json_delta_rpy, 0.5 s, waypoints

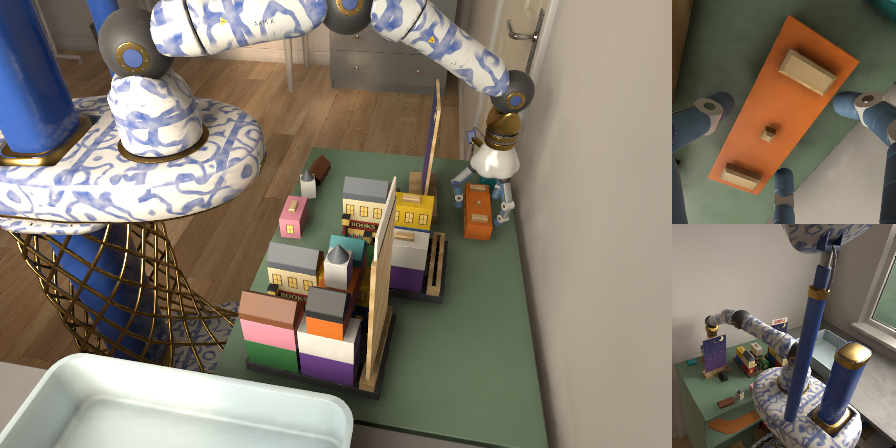R 678 74 35, 0 0 -100, 99 -12 0, 85, tips 0 -51 147, 44 25 147, -44 25 146. Base. Camera 434 -728 649, -7 76 -65, 100 8 -1

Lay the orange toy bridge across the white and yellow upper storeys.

{"arm": {"position": {"x": 0.2, "y": 0.1, "z": -2.0}, "rotation": {"roll": 0.0, "pitch": -0.1, "yaw": -0.1}, "grip": 0.57, "thumb": {"thumb_x": 0.0, "thumb_y": 4.4, "thumb_z": 0.0}, "index": {"index_x": -3.8, "index_y": -2.5, "index_z": 0.0}, "middle": {"middle_x": 4.9, "middle_y": -2.9, "middle_z": 0.0}}, "base": {"forward": -0.1, "left": -0.1, "turn_left": 0.0}}
